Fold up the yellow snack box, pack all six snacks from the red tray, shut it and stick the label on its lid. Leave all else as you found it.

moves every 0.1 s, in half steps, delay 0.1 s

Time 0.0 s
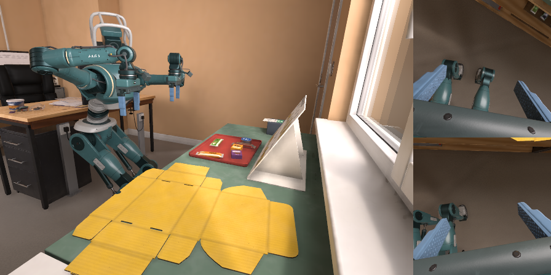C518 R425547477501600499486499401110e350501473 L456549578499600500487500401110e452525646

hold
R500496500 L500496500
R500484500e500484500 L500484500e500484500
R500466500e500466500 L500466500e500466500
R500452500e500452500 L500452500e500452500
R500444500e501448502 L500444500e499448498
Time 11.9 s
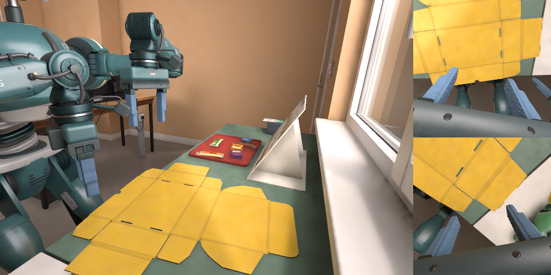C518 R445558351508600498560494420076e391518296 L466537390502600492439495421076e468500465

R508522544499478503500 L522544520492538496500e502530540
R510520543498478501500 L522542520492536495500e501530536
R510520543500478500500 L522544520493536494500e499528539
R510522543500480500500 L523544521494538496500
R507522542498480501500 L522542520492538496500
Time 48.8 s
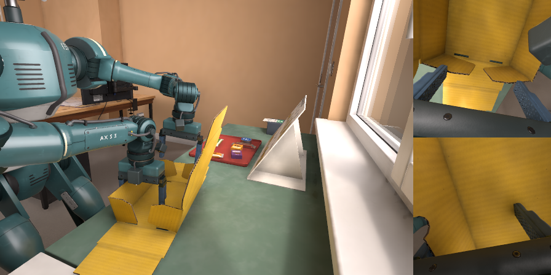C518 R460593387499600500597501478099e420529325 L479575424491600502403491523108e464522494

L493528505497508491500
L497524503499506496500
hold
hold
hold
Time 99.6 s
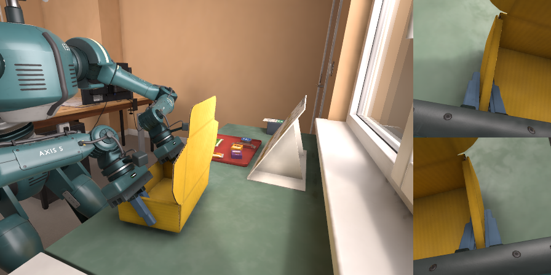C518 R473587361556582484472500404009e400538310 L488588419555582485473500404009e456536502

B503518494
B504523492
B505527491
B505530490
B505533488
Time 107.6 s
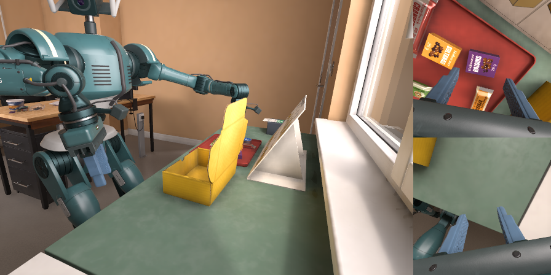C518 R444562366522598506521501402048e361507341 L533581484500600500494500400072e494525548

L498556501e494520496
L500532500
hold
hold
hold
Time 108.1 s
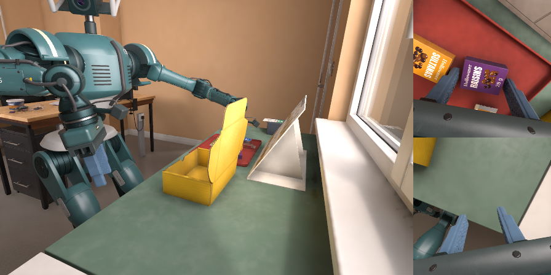C518 R444562366522598505521501402048e361507341 L533593484500600500495500400072e493529547

hold
L500500500500500500480
hold
hold
hold
hold
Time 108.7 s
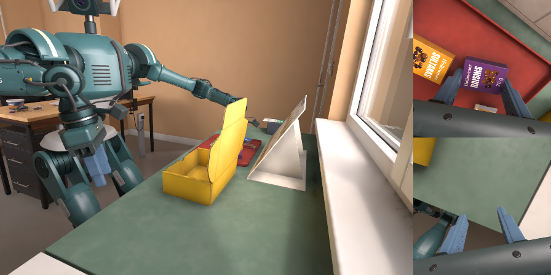C518 R444562366522598506521501402048e361507341 L533593484500600500495500400059e493529547

L500500500500500500492
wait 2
L500468500
L497434499
L497404497
L490400489500504500500
L469420462501510502500
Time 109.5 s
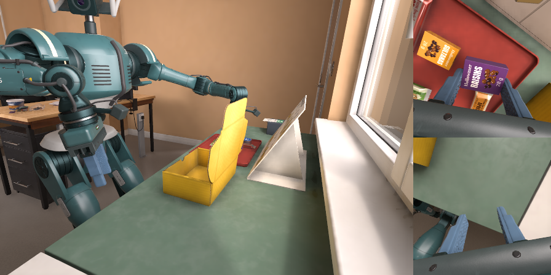C518 R444562366522598506521501402048e361507341 L532579484500600500495500400059e494525548

L447450432501516502500
L433480416502520499500e517498449
L429494411500520500500e515502443
L426502408500522500500
L426502408500522500500
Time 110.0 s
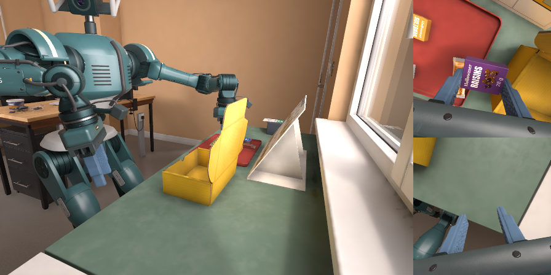C518 R444562366521598505521501402048e361507341 L517570465500600500480500402059e498522539

L426504408500522500500
L428502409498522501500
L437502421498518501500
L449502436500514500500
L469502462500510500500
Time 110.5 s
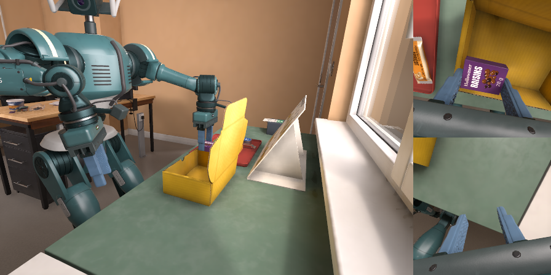C518 R444562366521598505521501402048e361507341 L500571443500600500462500407059e499526518

L488500485
hold
hold
L500534500
L500568500e493522505
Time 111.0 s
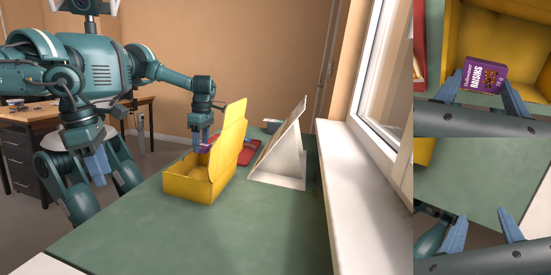C518 R444562366522598506521501402048e361507341 L497571439500600500459500409059e499526514

L500592500
L502592499
L500574500
L500548500
L500522500
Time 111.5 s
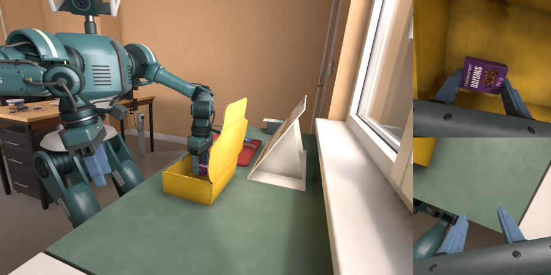C518 R444562366521598506521501402048e361507341 L497592440500600500459500409059e496534514

hold
hold
L500500500500500500514
L500500500500500500512
hold
hold
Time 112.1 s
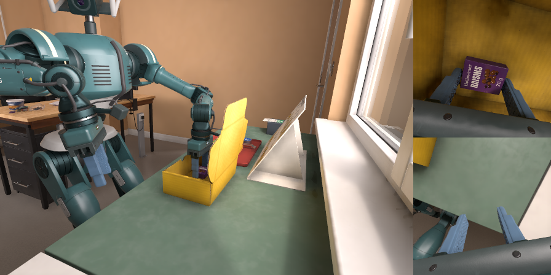C518 R444562366522598506521501402048e361507341 L497594439500600500459500409070e495535514

hold
L500500500
L500498500
L500488500
L500470500
L500438500
L501410504
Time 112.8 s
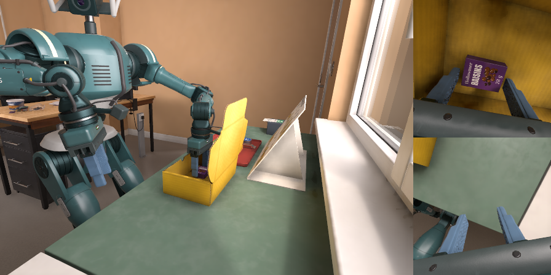C518 R444562366522598506521501402048e361507341 L497591440500600500459500409071e495534514

L509400514500504500500
L520412531499508498500e518454525
L537448559497514497500e513464559
L553480585497520497500
L559500597497524497500
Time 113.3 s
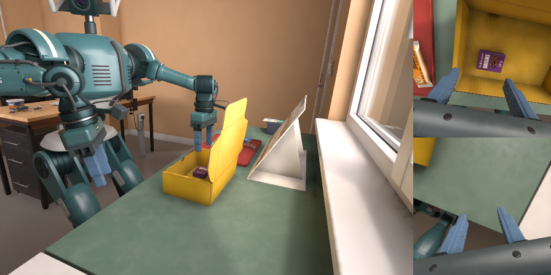C518 R444562366522597506521501402048e361507341 L500571444501600499455500410071e499524521

L560502599496526495500
L559502597496524495500
L559502597496524495500
L559502597496524495500
L559502597496524495500
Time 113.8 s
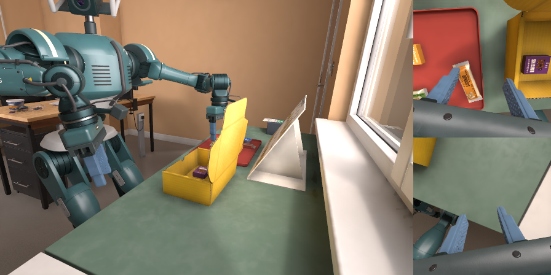C518 R444562366522597506521501402048e361507341 L516570471504600494436498423071e496522547

L559500597496524495500
L559502596496526495500e467476566
L559502597496526495500
L559502597496524495500
L558502598497524497500
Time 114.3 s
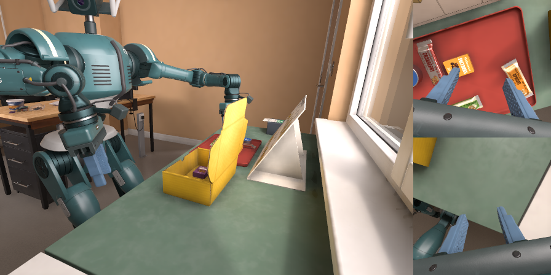C518 R444562366522597506521501402048e361507341 L532570497506599488420498440071e487517566

L559500597496524495500
L559500597496526495500
L558502594496524495500
L551502586496522495500
L540502568496518495500
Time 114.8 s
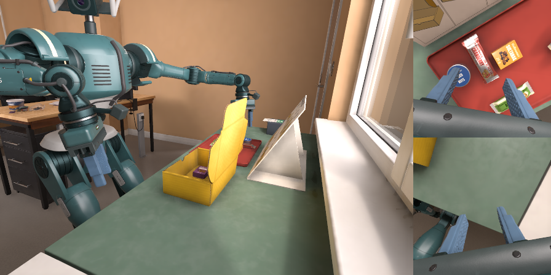C518 R444562366522597506521501402048e361507341 L547571522506598482409499459071e481514573

L524500542499510496500
L510500516
hold
hold
hold
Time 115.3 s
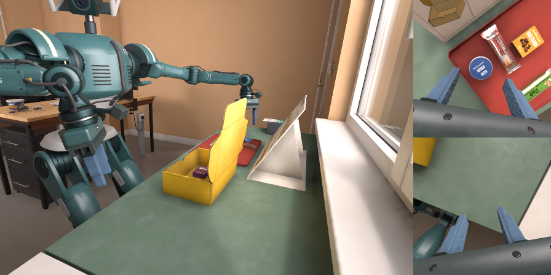C518 R444562366522598506521501402048e361507341 L552571532507598480406500466071e481514574

hold
L499530498
L499562498
L497584499
L500584500e505520490
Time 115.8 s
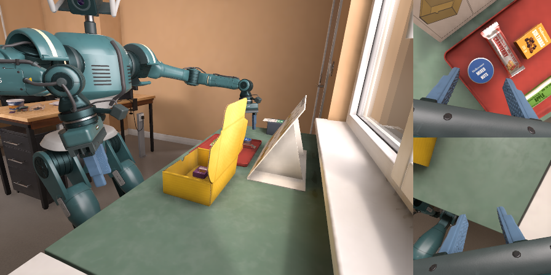C518 R444562366522598506521501402048e361507341 L552579531507598480406500466071e481516573

L500572500
L500554500
L499530498
L500510500500500500500
hold
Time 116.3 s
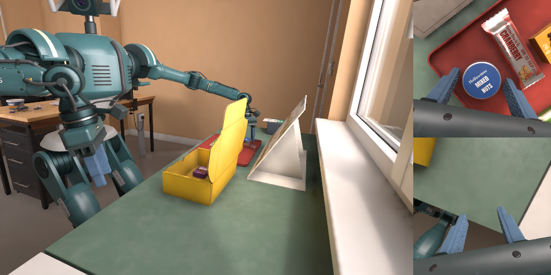C518 R444562366522598506521501402048e361507341 L552593531507598480406500466071e482521571

hold
hold
L500500500500500500477
hold
hold
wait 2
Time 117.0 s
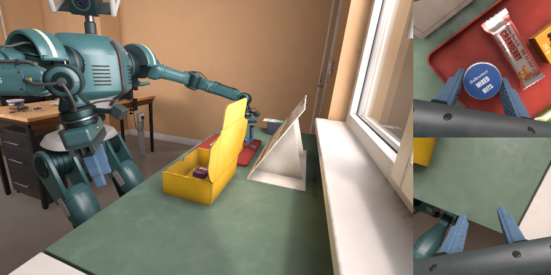C518 R444562366522598506521501402048e361507341 L552593531507598480406500466055e482521571

hold
L500500500500500500493
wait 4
L500468500
L500434500
L499402496
L494398485500498500500
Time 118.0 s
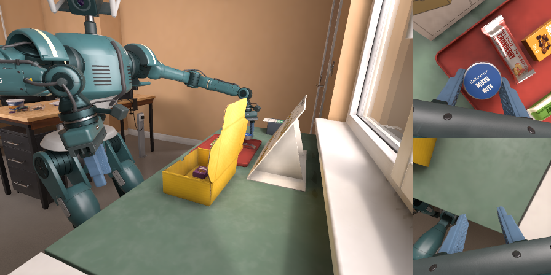C518 R444562366522598506521501402048e361507341 L552584531507598480406500466054e481519572

L482420451500488500500
L470454417501480502500
L460482397501476502500
L457494390498476501500e521504475
L457500390498476501500e523506470
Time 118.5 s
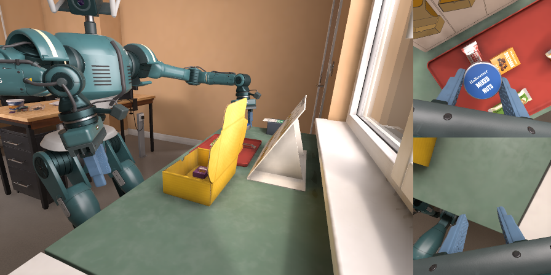C518 R444562366521598506521501402048e361507341 L546570514510598482412500453054e482515572

L457502390498474501500e530510459
L458502392500474500500
L457502390500474500500
L457500390498474501500
L457500390498474501500
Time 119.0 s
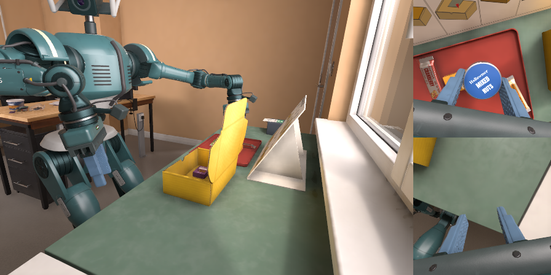C518 R444562366521598505521501402048e361507341 L535570485514598485424500434054e490518561

L457500390498474501500
L457500390500476500500
L458502392500476500500e526510403
L458502392498474501500e521506401
L458500392498474501500
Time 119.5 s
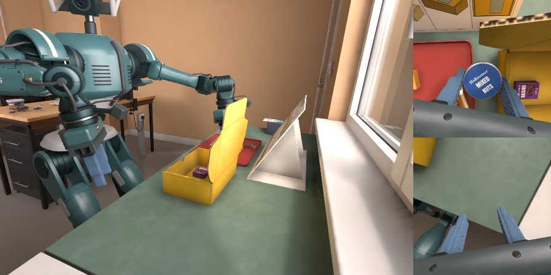C518 R444562366521598505521501402048e361507341 L524571457517598488441500419054e498523538

L457500394500474500500
L461500406500478500500
L468500420498482501500
L483500455498490501500
hold
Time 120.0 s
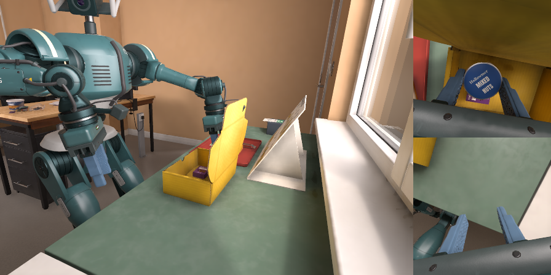C518 R444562366521598505521501402048e361507341 L514571432518598491458500409054e499525513

L500500500
hold
L500504500
L500532500
L500566500
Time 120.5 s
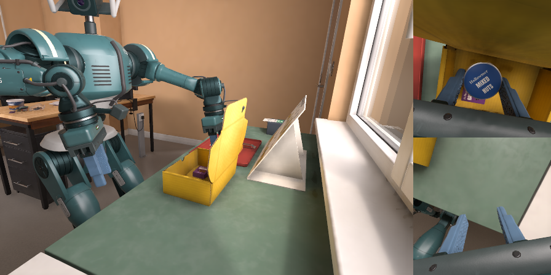C518 R444562366522597506521501402048e361507341 L514571432519598491459499409054e499525511

L500590500
L500590500e487534499
L500572500
L500546500
L498524501
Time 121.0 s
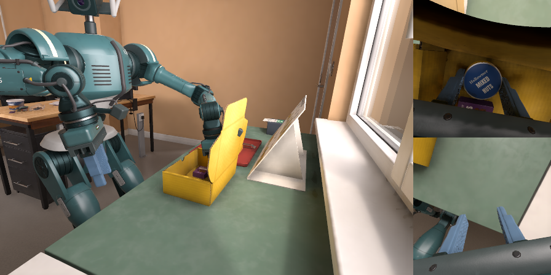C518 R444562366522598505521501402048e361507341 L514590432519598491459500409054e496533511

hold
hold
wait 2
L500500500500498500514
L500500500500498500511
hold
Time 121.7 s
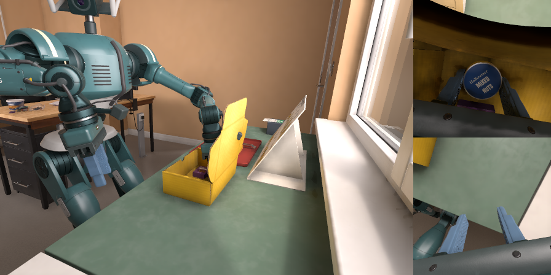C518 R444562366522598506521501402048e361507341 L514593432519598491459500409059e495535511

hold
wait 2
L500492500
L500482500
L502458499
L502428499
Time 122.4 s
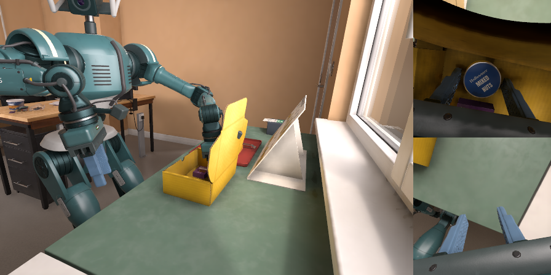C518 R444562366522598506521501402048e361507341 L514592432519598491459499409065e495534511

L502408506
L506402517e519452512
L520424542503500503500
L535462572504500505500
L544492595503500508500
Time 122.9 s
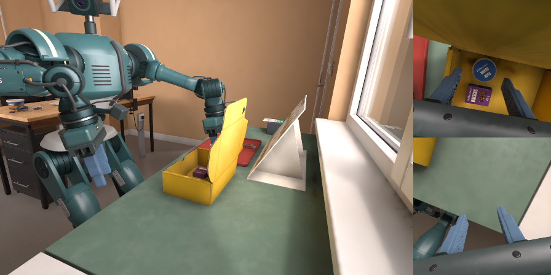C518 R444562366522597506521501402048e361507341 L516571436518598492459500409065e499525514

L546502602503498508500
L547502600505498507500
L547504600505498507500
L547502600503498508500e490488570
L548502602503498508500e487484569
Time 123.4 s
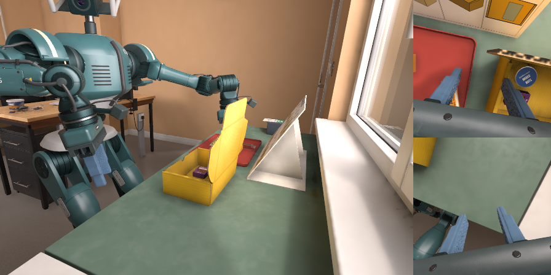C518 R444562366522597506521501402048e361507341 L527570461512599495460500408065e499523535

L547500598504500505500e485484563
L545502599504500505500e486484554
L548502602505498507500
L547502600503498508500
L546502600503498508500
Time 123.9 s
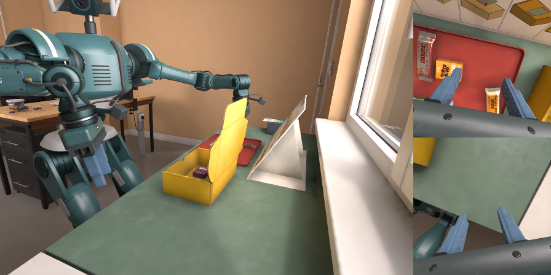C518 R444562366522597506521501402048e361507341 L540570487506600497461500408065e495519551

L546500600504498505500
L543500593504498505500
L539502582504500505500
L526502554501500504500
L514500527
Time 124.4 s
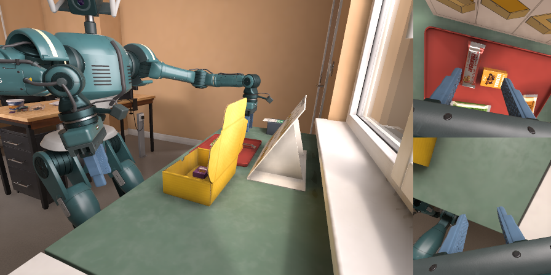C518 R444562366522597506521501402048e361507341 L551571511500600500462500407065e492517558

hold
hold
hold
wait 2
L499500498
hold
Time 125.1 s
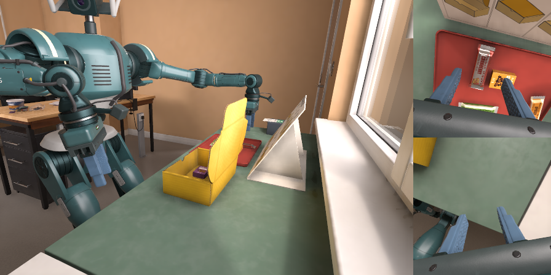C518 R444562366522598506521501402048e361507341 L552571515500600500462500407065e492517558

hold
hold
L503532497500500500486
L504564492
L504586492501502502500
L505582492500502500500
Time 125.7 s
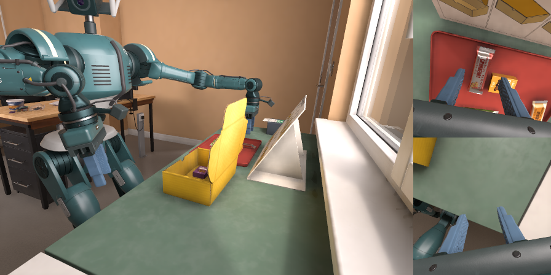C518 R444562366522597506521501402048e361507341 L553577514500600500462500407052e492520557

L502572495e503522484
L501556497e502514489
L501530502
hold
L500500500
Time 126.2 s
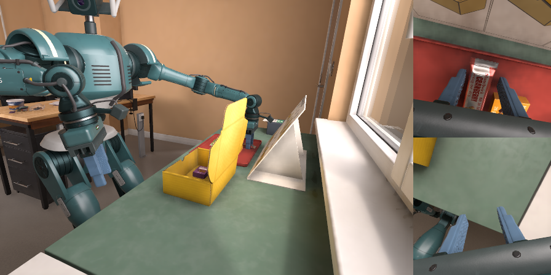C518 R444562366522598506521501402048e361507341 L553593513500600500462500408051e492525553

hold
L500500500500500500477
hold
hold
hold
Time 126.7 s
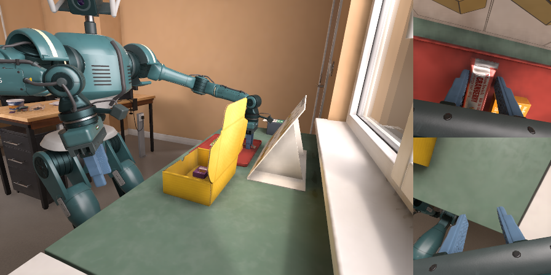C518 R444562366522598506521501402048e361507341 L553593513500600500462500408037e492525553

hold
hold
L500500500500500500492
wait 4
L500470500
L500436500
L500406500
L494400496
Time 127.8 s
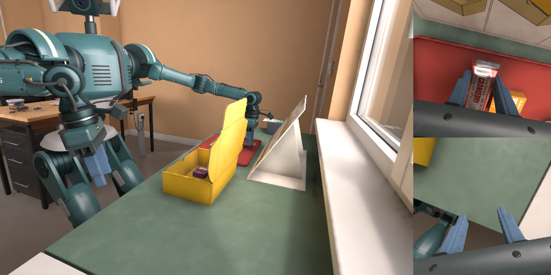C518 R444562366521598506521501402048e361507341 L553587513500600500462500408035e492523555

L470420477
L442454453
L435482428
L443496408e512504474
L449502395e521506454
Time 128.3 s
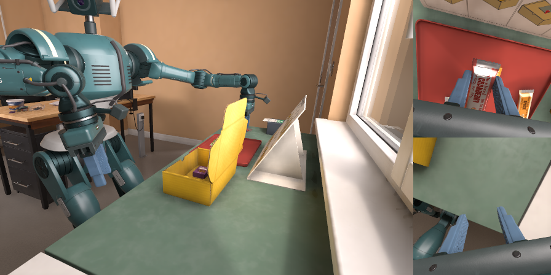C518 R444562366522598505521501402048e361507341 L544570504500600500462500408035e492518557

L450500395500502500500
R500500500 L451500397
L453500396
L453500396
L450500395
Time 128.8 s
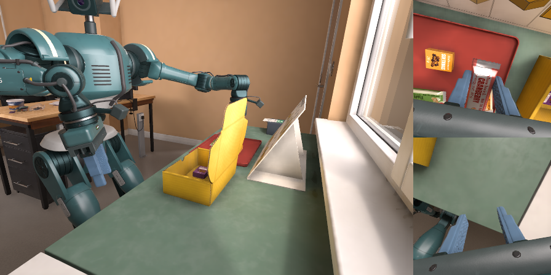C518 R444562366521598505521501402048e361507341 L531571477500600500461500408035e497521543

L451500397498502501500e513504420
L450500395
L453498396
L450500395
L453500396500502500500
